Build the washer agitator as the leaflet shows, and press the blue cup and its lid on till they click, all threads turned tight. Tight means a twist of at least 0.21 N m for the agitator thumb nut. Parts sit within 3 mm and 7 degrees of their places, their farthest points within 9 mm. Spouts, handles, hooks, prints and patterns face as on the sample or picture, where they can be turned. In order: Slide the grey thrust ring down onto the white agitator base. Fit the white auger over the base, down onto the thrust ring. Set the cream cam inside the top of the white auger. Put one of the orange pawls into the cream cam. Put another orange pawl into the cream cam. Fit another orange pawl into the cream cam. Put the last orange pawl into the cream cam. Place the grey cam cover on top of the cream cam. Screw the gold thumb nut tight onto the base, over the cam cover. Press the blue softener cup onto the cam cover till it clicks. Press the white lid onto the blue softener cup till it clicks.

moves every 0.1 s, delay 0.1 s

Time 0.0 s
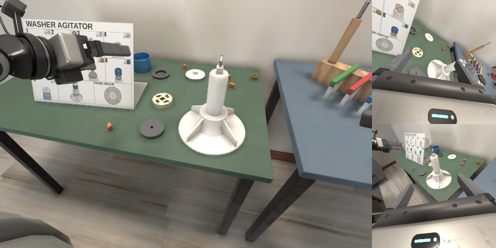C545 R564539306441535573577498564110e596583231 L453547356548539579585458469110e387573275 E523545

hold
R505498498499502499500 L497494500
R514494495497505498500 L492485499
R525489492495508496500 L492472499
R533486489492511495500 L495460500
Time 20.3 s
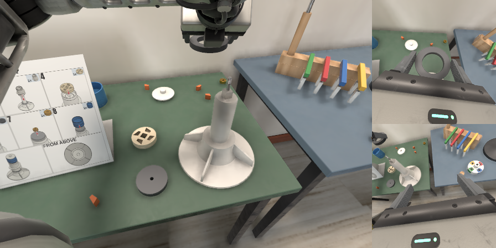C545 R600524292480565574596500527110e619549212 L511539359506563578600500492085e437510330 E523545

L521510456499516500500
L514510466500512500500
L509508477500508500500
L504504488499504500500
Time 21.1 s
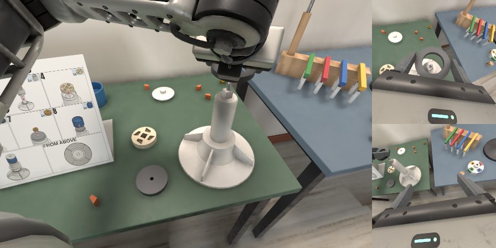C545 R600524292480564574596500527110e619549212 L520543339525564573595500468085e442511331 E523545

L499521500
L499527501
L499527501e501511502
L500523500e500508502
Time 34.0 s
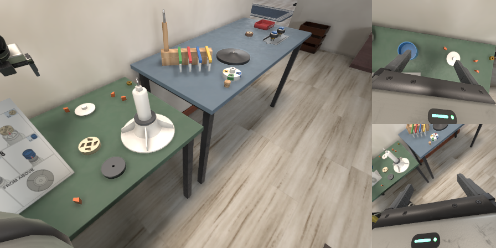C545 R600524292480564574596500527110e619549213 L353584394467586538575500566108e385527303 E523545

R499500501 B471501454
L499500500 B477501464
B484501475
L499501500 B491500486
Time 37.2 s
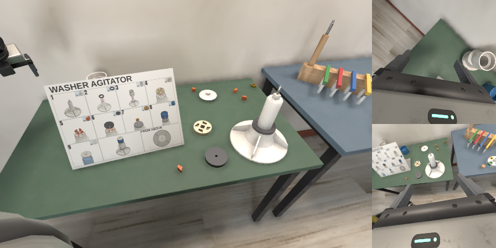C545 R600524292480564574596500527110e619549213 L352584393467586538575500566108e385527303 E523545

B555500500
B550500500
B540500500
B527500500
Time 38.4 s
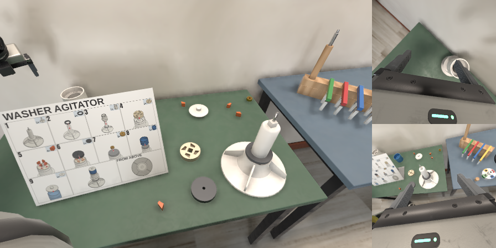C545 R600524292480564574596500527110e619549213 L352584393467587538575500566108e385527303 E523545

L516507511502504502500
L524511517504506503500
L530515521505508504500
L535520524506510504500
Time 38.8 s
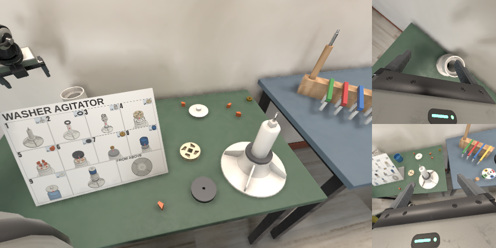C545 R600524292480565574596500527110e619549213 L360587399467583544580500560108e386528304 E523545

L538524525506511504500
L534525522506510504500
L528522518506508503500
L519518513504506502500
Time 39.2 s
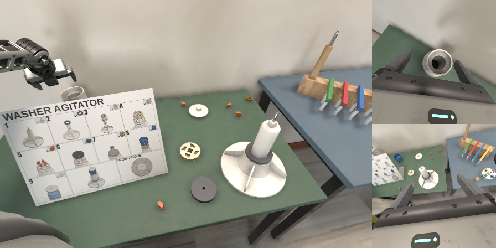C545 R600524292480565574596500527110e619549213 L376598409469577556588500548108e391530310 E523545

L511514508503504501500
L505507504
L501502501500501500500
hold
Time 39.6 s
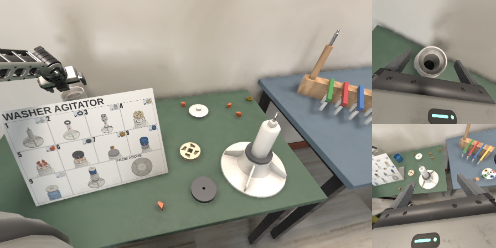C545 R600524292480565574596500527110e619549213 L380603412471574560590500543108e395532313 E523545

hold
L498509505
L495518509
L496522508
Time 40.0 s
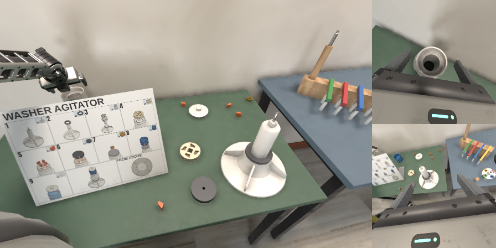C545 R600524292480564574596500527110e619549213 L380605414472575560590500543108e396533314 E523545

L498521504
L499520502
L499518501
L500511500
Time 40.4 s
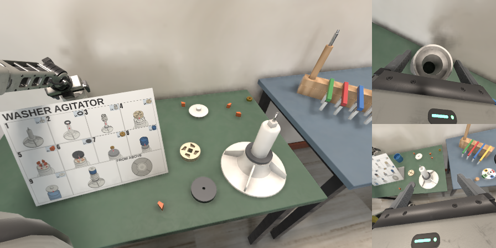C545 R600524292480564574596500527110e619549213 L379614415472575560590500543108e402539319 E523545

hold
hold
hold
L500500500500500500475
hold
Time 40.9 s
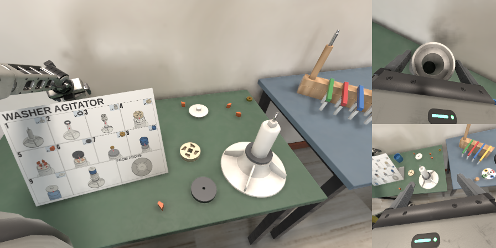C545 R600524292480564574596500527110e619549213 L379616415471575560590500543108e403541319 E523545

hold
hold
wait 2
L501490500500501500500
L502478500500502500500
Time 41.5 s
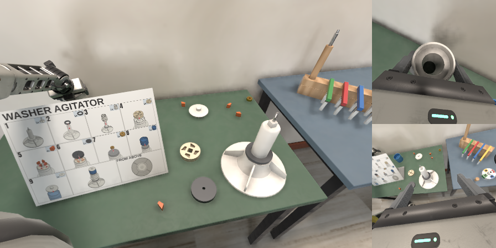C545 R600524292480564574596500527110e619549213 L379616415471575560590500543088e403541319 E523545

L508464499501504500500
L516455497501506500500
L525449496501508500500
L531447494501510500500
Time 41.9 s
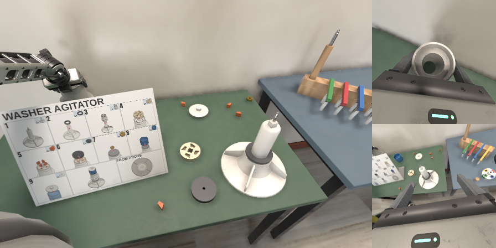C545 R600524292480565574596500527110e619549213 L383603414475575561593500537088e396533314 E523545

L536448493501511500500
L538449492501510500500
L541451492501510500500
L542452491501510500500
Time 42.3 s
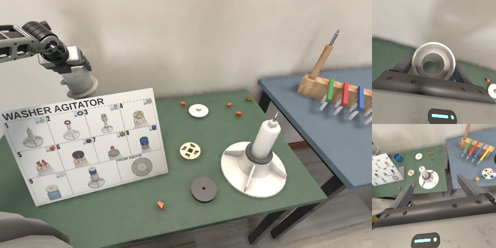C545 R600524292480565574596500527110e619549213 L397582411484575564597501523088e389527307 E523545

L544454490501511499500
L546455489501511499500
L548457488501510500500
L549459487501510500500e505487504
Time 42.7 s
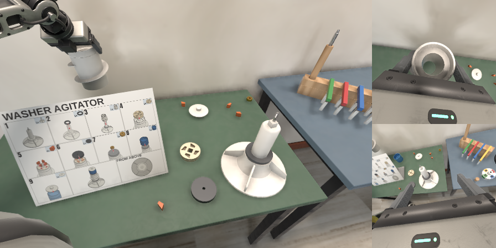C545 R600524292480565574596500527110e619549213 L416563406495575566600500508088e387525305 E523545

L550461485501510500500
L552463484501511500500
L553467484501511500500
L553469484501510500500
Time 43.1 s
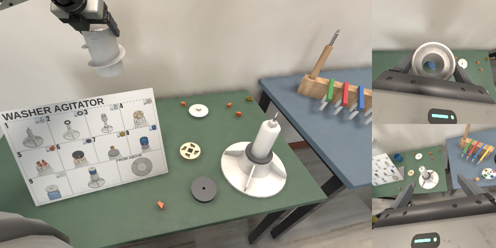C545 R600524292480565574596500527110e619549213 L437547399505575566600500493088e390519307 E523545

L554472482500510499500e516483512
L555474480500510499500e518482512
L555479479501510500500e520482512
L556482479501510500500e522482512
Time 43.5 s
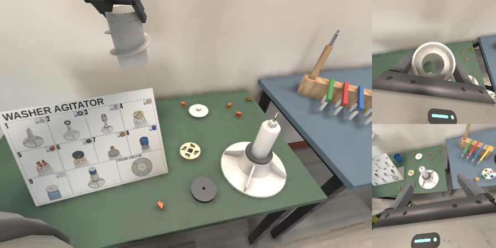C545 R600524292480565574596500527110e619549213 L460535391515575565597500478088e397512313 E523545

L556486479500510500500
L556489477500510500500
L557494476500510500500
L556497476501510500500e530487511
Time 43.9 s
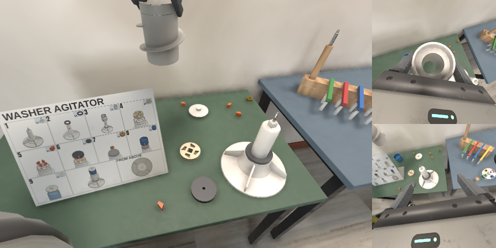C545 R600524292480565574596500527110e619549213 L485530382525575562593500463088e408505318 E523545

L556500475501510500500e531488510
L556503475500510500500e533490510
L555507475500510500500e535493510
L554510474500510500500e535496509
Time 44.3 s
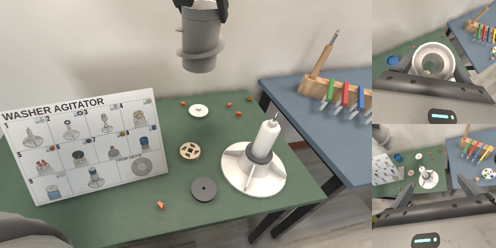C545 R600524292480565574596500527110e619549213 L510530371534575558586500449088e423500323 E523545

L553513474500510500500e537497507
L553514474500510499500e538500506
L551517474500510500500e539503505
L549517474500510500500e539504503
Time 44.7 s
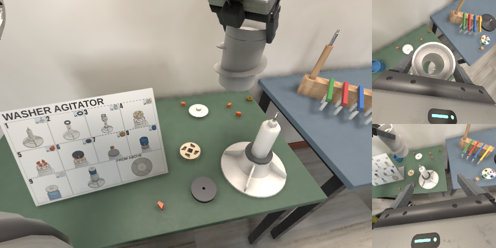C545 R600524292480565574596500527110e619549213 L534537359542575552577500437088e439499326 E523545

L545516476500509500500e536505501
L538514480501508500500e532506500
L528511485501506500500e524505499
L519507490500504499500e516504499
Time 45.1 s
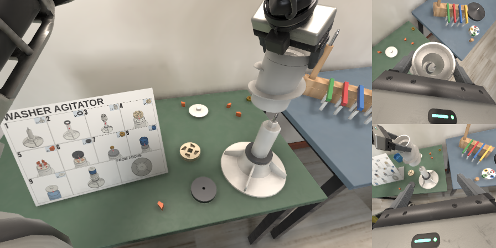C545 R600524292480565574596500527110e619549213 L555545348549575545568500427088e456502327 E523545

L509502496e508501499
L502499499
hold
hold
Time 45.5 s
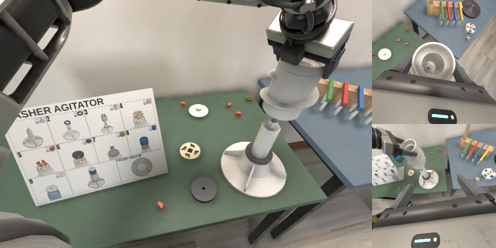C545 R600524292480565574596500527110e619549213 L560547346551574543565500424088e460503326 E523545

hold
hold
L499497499
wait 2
L499498499
hold
L499499499
L499507500
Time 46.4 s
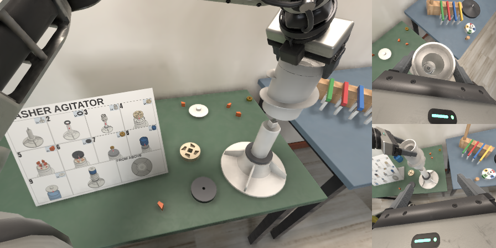C545 R600524292480565574596500527110e619549213 L560547346551574543565500424088e460503326 E523545

L499517500
L498523499
L498524499
L499521499
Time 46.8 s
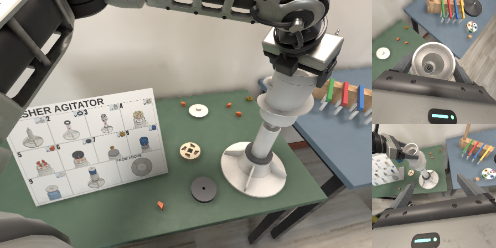C545 R600524292480565574596500527110e619549213 L559554346551574544565500424088e460506328 E523545

L499516500
L499512499
L499509499
L499505499
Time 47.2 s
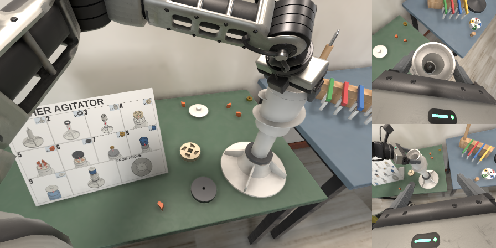C545 R600524292480565574596500527110e619549213 L559563346551574544565500424088e460510329 E523545

hold
hold
L500508499
L500519500
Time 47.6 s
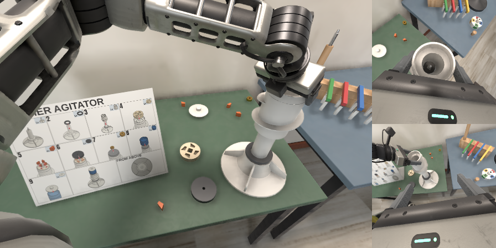C545 R600524292480565574596500527110e619549213 L559564346551574543565500424088e461511329 E523545

L499530499e505513502
L499535499e506516502
L499538499e506520502
L500535499e507519501
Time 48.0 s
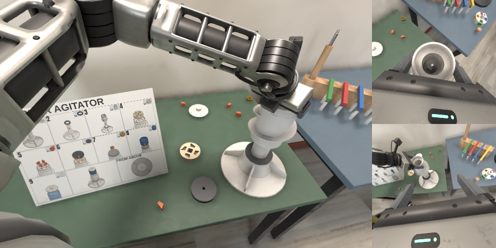C545 R600524292480565574596500527110e619549213 L559577346551574544565500424088e462517330 E523545

L499526499
L499518499
L499512500
L499509499
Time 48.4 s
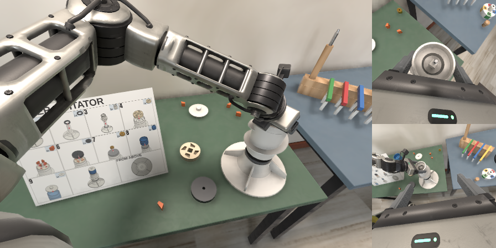C545 R600524292480565574596500527110e619548213 L559590346551574544565500424088e464525330 E523545

L500503499
hold
hold
L500500500500500500514
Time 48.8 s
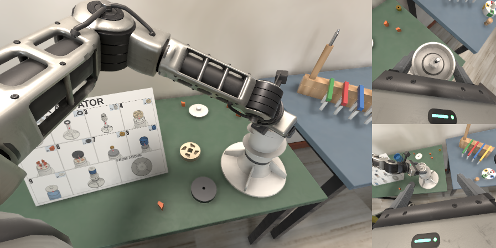C545 R600524292480565574596500527110e619548213 L559593346551574544565500424088e464526330 E523545

hold
L499499499
L499501499
L498501499
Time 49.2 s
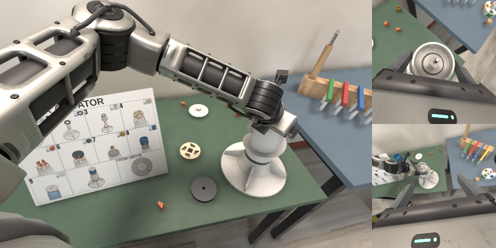C545 R600524292480564574596500527110e619548213 L559592346551574544565500424102e464526331 E523545

L493497494
L487493489
L483490486
L482489484
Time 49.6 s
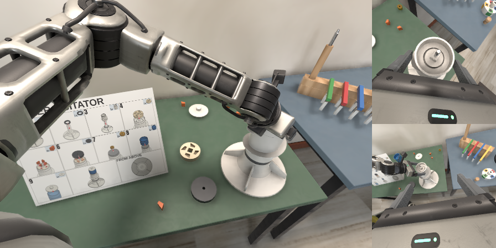C545 R600524292480564574596500527110e619548213 L555591342551574544565500424102e462525331 E523545

L479490484500496500500e488489501
L473493485501490500500
L462500489502484499500
L451511495502480499500
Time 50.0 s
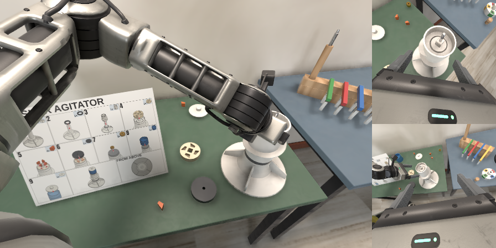C545 R600524292480564574596500527110e619549213 L544587336547573550573500431102e456522332 E523545

L448523505502477499500e482516503
L449532515502475499500e486522502
L453538521502475499500e487528500
L457541525502475499500e490529499
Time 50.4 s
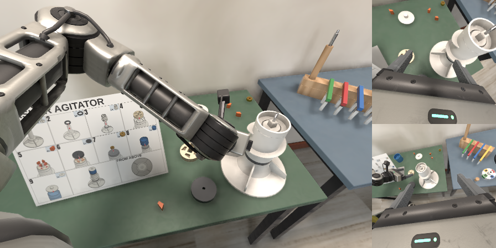C545 R600524292480564574596500527110e619549213 L522598340528571565592500461102e448529333 E523545

L462544527503475499500e496528498
L467545527503475500500
L474543524503478501500
L480538520502481500500
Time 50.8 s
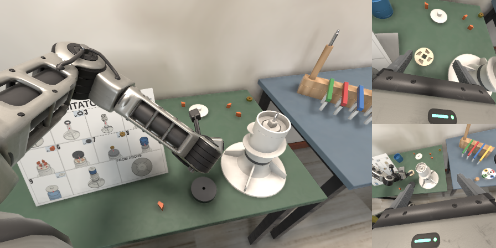C545 R600524292480565574596500527110e619549213 L506617352501568574600500498102e446542332 E523545

L487530514501485500500
L493521509501490500500
L497511504501495500500
hold
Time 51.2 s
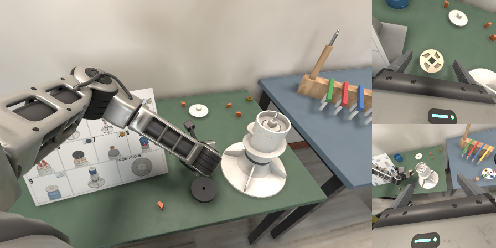C545 R600524292480565574596500527110e619549213 L501629357487566574598500518102e449552329 E523545

hold
L500507504
L499514508
L498517508
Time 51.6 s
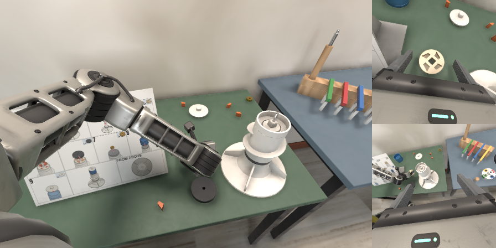C545 R600524292480564574596500527110e619549213 L501632359486566574598500518102e450554329 E523545

L498516508
L499516505e505506497
L500513502
L500508500
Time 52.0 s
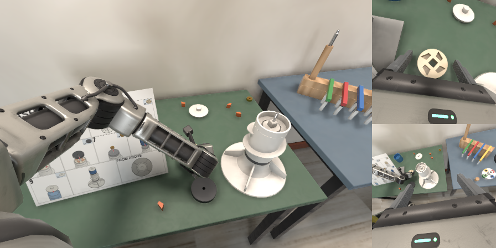C545 R600524292480565574596500527110e619549213 L500639361486566574598500518102e452557328 E523545

hold
hold
L500499500500500500472
hold
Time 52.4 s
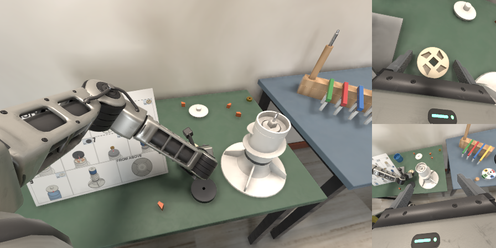C545 R600524292480565574596500527110e619549212 L500640361486566574598500518099e452559327 E523545

hold
hold
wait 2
L501490500500501500500
L503480500500503500500
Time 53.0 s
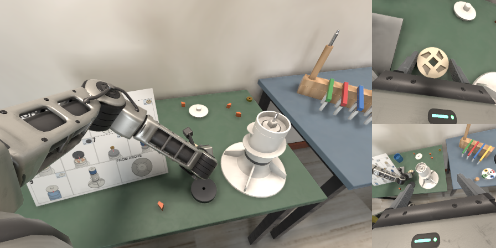C545 R600524292480565574596500527110e619549212 L500640361486566574598500518077e452558327 E523545

L508471498500508500500
L514463495500513500500
L519456493500516500500e491469509
L523451491500518500500e493465508
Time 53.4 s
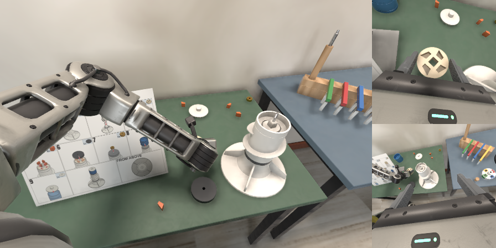C545 R600524292480564574596500527110e619549212 L505625360498566575600500503077e448551330 E523545

L525450489500519500500e493464506
L526450489500519500500
L527450488500519500500
L527450488500519500500
